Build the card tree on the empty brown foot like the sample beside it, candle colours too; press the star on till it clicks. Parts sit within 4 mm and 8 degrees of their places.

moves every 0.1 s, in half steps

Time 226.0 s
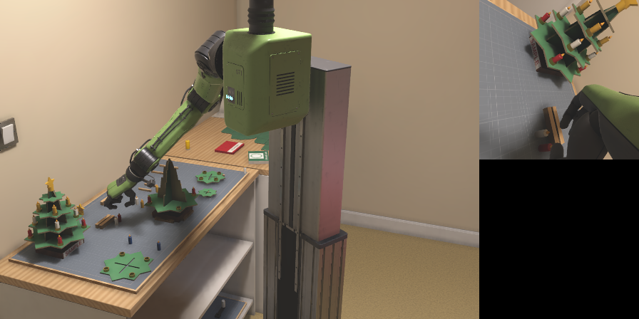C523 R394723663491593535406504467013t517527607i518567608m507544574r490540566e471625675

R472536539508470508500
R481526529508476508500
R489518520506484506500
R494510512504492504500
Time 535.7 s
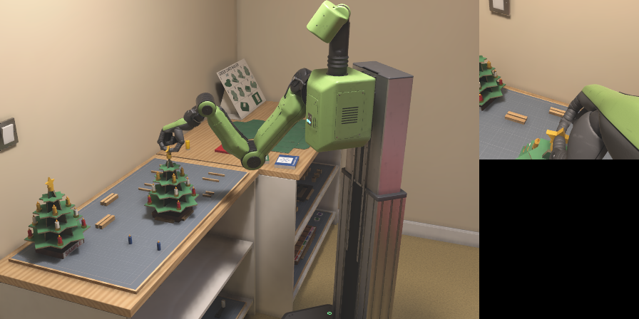C523 R437678682479594472412494547000t518537607i519554608m507545563r489543556e512691706

R500516500
R500512500
hold
hold
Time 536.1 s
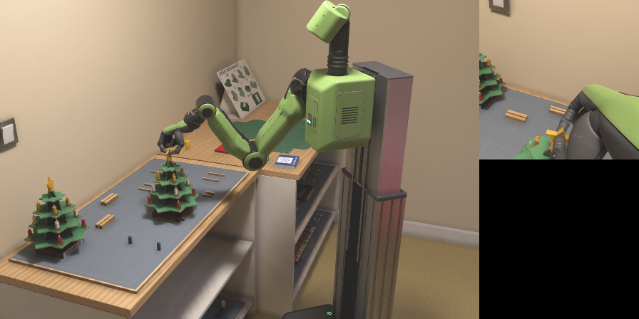C523 R437680682479594472412494547000t518537607i519554608m507545563r489543556e513692706

R500504500
R500510500
R500514500
R500516500
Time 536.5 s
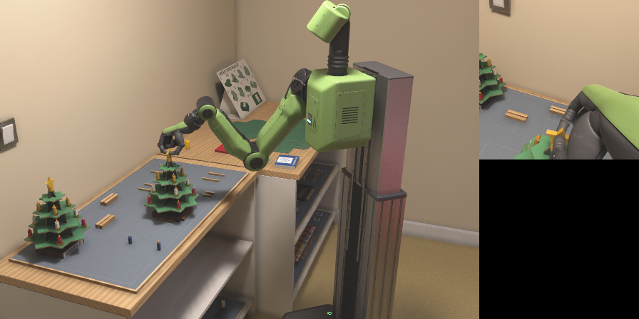C523 R437681682478594472412494547000t518537606i519554608m507545563r489543556e514692706

R498520501
R498526501
R499528502
R499530502501500496500t504525482i506476481
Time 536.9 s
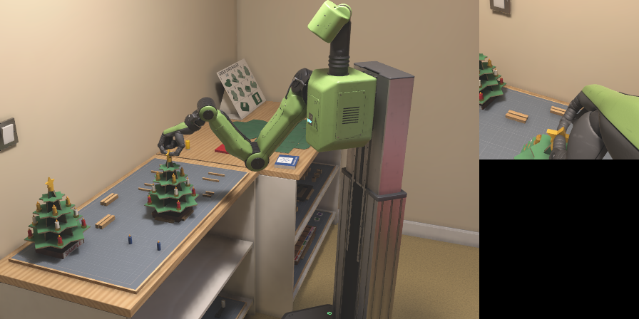C523 R437682682477593472412493547000t518537605i519554607m507545563r489543556e515693707

hold
hold
R497520503
R497514503
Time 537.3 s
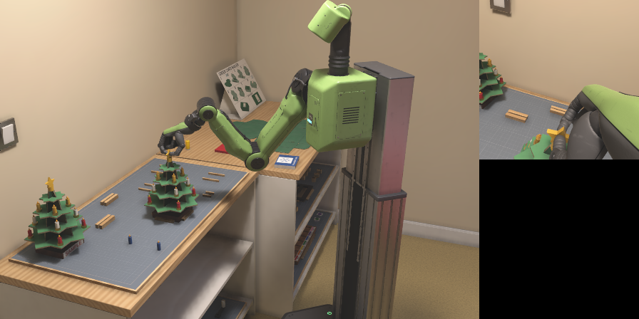C523 R437681682478593472412493547000t518537606i519554607m507545563r489543556e515693706

R496504501
R498498501
R498498501
R500498500
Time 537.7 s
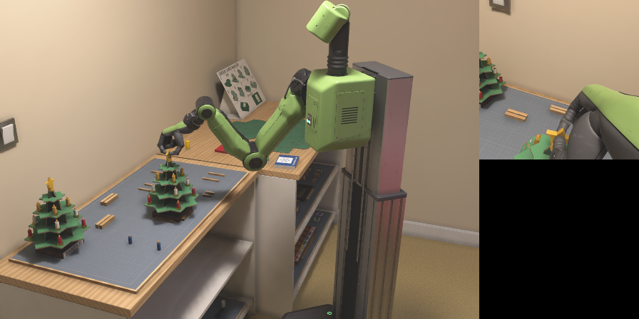C523 R437681682479594472412494547000t517537607i519554609m507545563r489543556e514692706

hold
hold
R500498500
R500496500
hold
R500496500t504525480i506477479
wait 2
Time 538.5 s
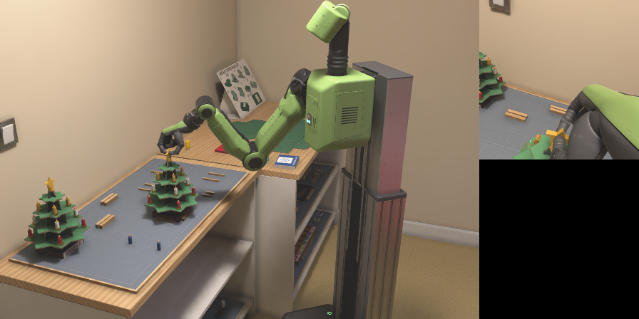C523 R437681682479594472412494547000t517537607i519553609m507545563r489543556e513692706

hold
R500500500501500502500
R501502502
R501508502501500502500
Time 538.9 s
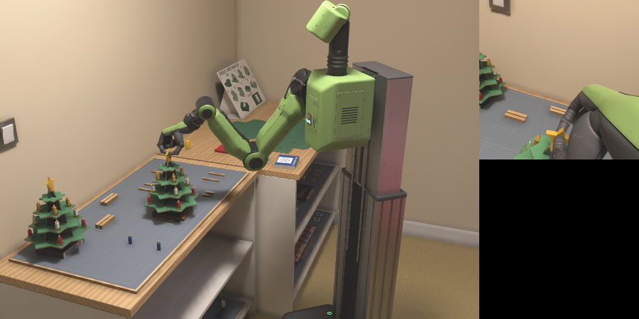C523 R437681682478594472412493547000t518537607i519554609m507545563r489543556e514692706

R500514500
R500520500
R498526501499500498500
R498530501
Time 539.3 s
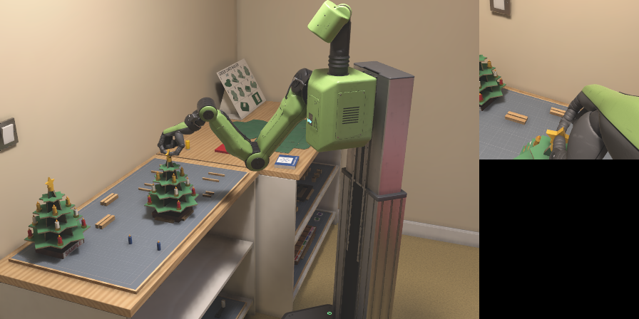C523 R437681682476593472412492547000t518537606i519554608m507545563r489543556e515693707

R499532502
R499532502
hold
R497522503
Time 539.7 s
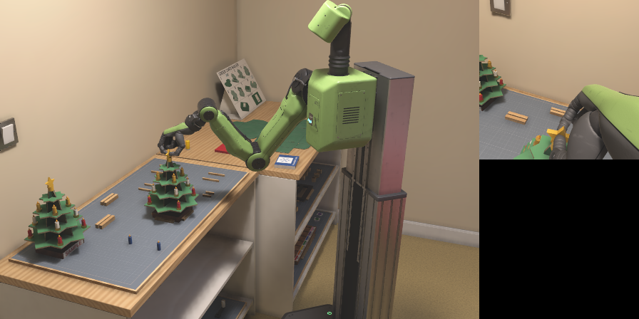C523 R437682682476593472412492547000t518537605i519554607m507545563r489543556e516693707

R497512503
R496502501
R498494501
R500492500
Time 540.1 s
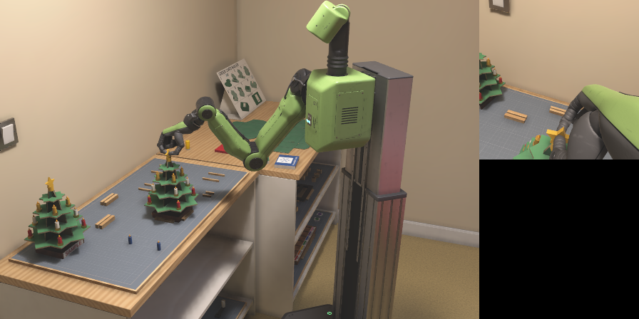C523 R437681682478594472412493547000t518537606i519554608m507545563r489543556e514692707

hold
hold
hold
R500498500500500500500
R500500500
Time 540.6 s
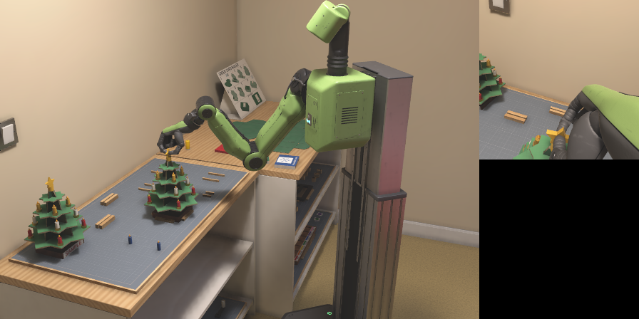C523 R437681682478594472412493547000t518537606i519554608m507545563r489543556e514692707

R500502500
R500504500t503521486i504480485
Rt501509495i502491495
Rt500499500i500501500
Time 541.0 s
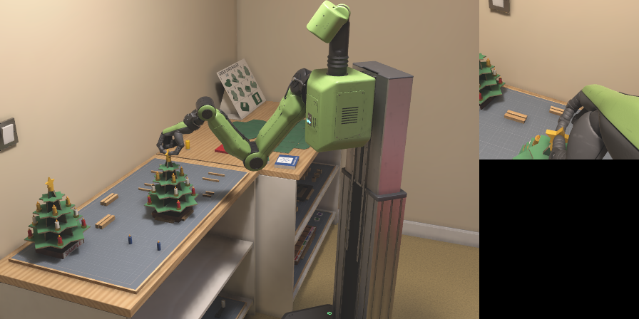C523 R437681682478594472412493547000t518537606i522553608m507545563r489543556e514692707

Rt500498500i499502500
Rt499496500i496504500
Rt499496500i498504500
Rt499490500i498512499m500499505r500498504
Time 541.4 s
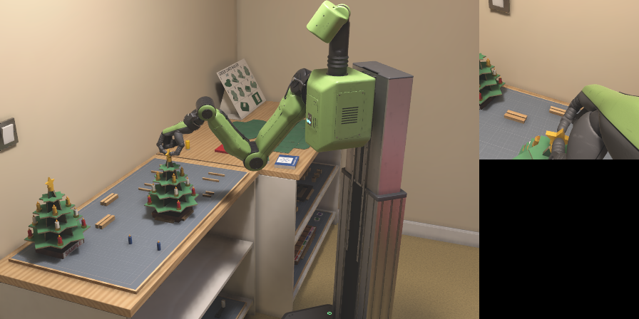C523 R437681682478594472412493547003t517533606i519558608m507545563r489543556e514692707

R500502500m500499506r501497506
Rt500494500m500500506r501498508
Rt500499500m499500506
R502498499m499500505r500500504
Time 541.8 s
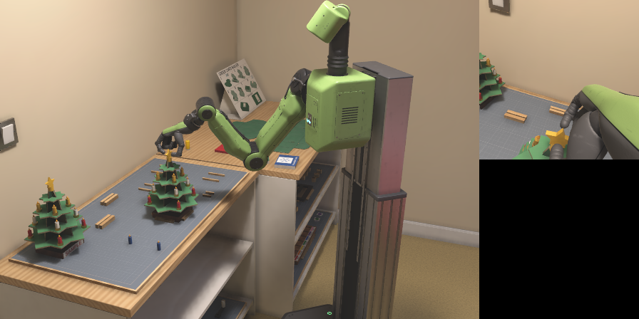C523 R437681682478594472412493547015t517526606i517567607m506544571r490540564e514692707

R502490499m500499505
R502480501r500500502
R504462505502502501500
R504446507t499496500i499504500
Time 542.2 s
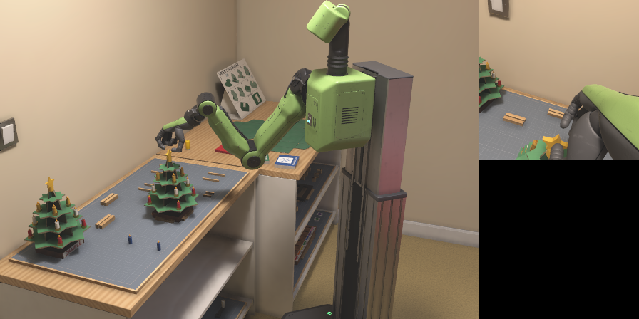C523 R437676683477594473412492547014t517526606i517568607m507543574r490540566e512691707

R506434507503502503500t499493500i499507500
R505432505502500506500
R503440503501500512500
R500450500500498516500
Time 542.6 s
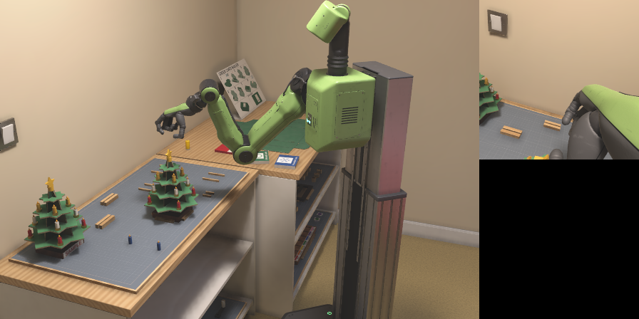C523 R438663684472592474413487547024t516520606i516574607m507543574r490540566e505685706

R499466498500498515500
R499478496498498509500
R499490496499500504500
R499496498
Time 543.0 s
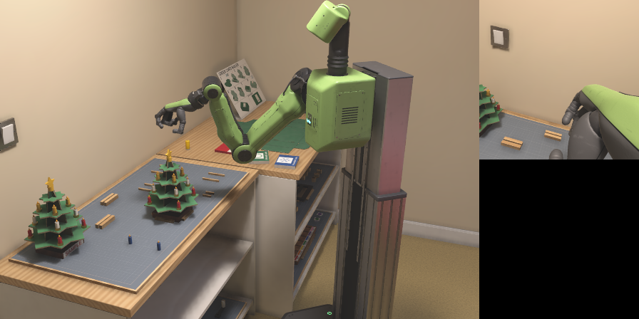C523 R437659683466590473413482547024t516520606i516574607m507543574r490540566e504684706

hold
hold
hold
hold
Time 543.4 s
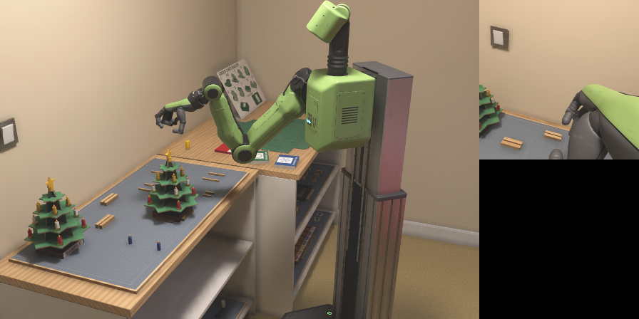C523 R437659683466590473413482547024t516520606i516574607m507543574r490540566e504684706

hold
hold
hold
hold
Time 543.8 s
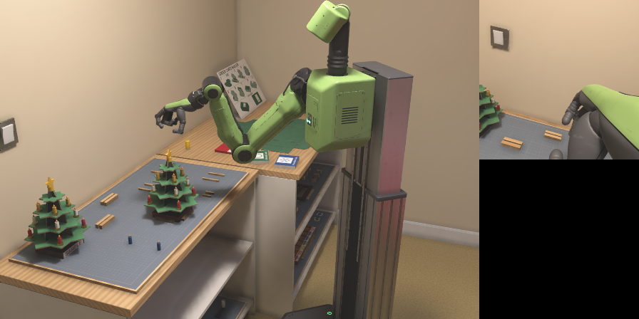C523 R437659683466590473413482547024t516520606i516574607m507543574r490540566e504684706

done
